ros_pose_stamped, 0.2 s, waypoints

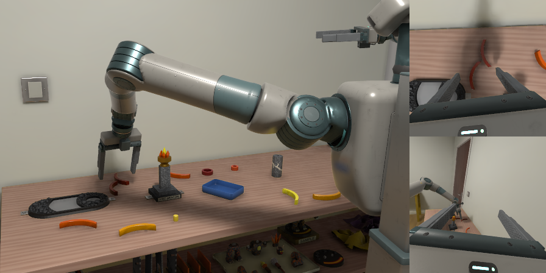R 556 -8 544, 26 96 -7, 96 -26 8, 128. L 564 710 65, 30 14 -94, 42 -91 0, 108. Base. Camera -807 608 552, 96 -15 -25, -15 -99 2
right_pose: {position: {x: 0.5562, y: -0.0084, z: 0.5436}, orientation: {x: -0.564, y: -0.467, z: -0.557, w: 0.393}}
right_gripper: {position: 0.1280}
left_pose: {position: {x: 0.5642, y: 0.7096, z: 0.0651}, orientation: {x: -0.963, y: -0.211, z: -0.164, w: 0.037}}
left_gripper: {position: 0.1085}
base: {forward: 0.0000, left: 0.0000, turn_left: 0.000}

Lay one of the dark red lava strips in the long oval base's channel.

right_pose: {position: {x: 0.5562, y: -0.0086, z: 0.5437}, orientation: {x: -0.563, y: -0.467, z: -0.557, w: 0.392}}
left_pose: {position: {x: 0.5611, y: 0.7140, z: 0.0663}, orientation: {x: -0.865, y: -0.454, z: -0.188, w: 0.098}}
base: {forward: 0.0000, left: 0.0008, turn_left: 0.000}
